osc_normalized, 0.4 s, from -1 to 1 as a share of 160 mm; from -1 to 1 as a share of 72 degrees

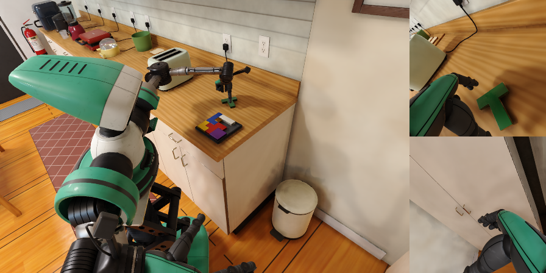R 361 -350 330, 65 68 -36, 69 -72 -12, 96, tips 15 -12 123, 21 106 124, 4 106 125, -13 107 122, -28 104 102. L 406 563 62, 1 0 -100, 23 -97 0, 96, tips 15 12 123, 24 -105 124, 6 -106 125, -10 -40 66, -21 -39 60. Base. Camera 380 -525 737, -9 75 -66, 99 2 -11

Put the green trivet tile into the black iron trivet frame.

[0.000, 0.000, 0.000, 0.000, 0.000, 0.000, -1.00, 0.000, 0.000, 0.000, 0.000, 0.000, 0.000, 0.000, 0.000, 0.000, 0.000, 0.000, 0.000, 0.000, 0.000, 0.000, 0.098, 0.026, -0.172, -0.001, 0.001, 0.008, -1.00, 0.000, 0.000, 0.000, 0.000, 0.000, 0.000, 0.000, 0.000, 0.000, 0.000, 0.000, 0.000, 0.000, 0.000, 0.000, 0.000, 0.000, 0.000]
